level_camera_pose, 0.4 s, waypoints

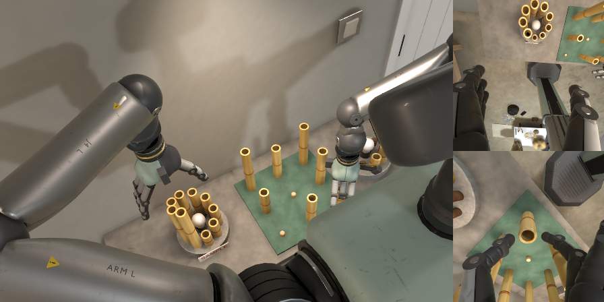R 210 1009 612, -1 100 -1, -24 -1 -97, 41, tips 0 -31 145, 23 102 129, 0 28 146, -23 102 129. L -223 659 422, 0 100 0, 90 0 45, 126, tips 0 76 145, 23 -74 147, 0 -74 147, -23 -74 147. Base. Camera 1953, -12 78 61, 99 15 0
R553752403499600499476499403041t500500500i500500500m500500500r500500500 L444665356500600500590500545126t500500500i500500500m500500500r500500500 B500500500

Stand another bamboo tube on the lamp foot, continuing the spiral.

R553755403499600499476499403034t500505500m500495500r500500499
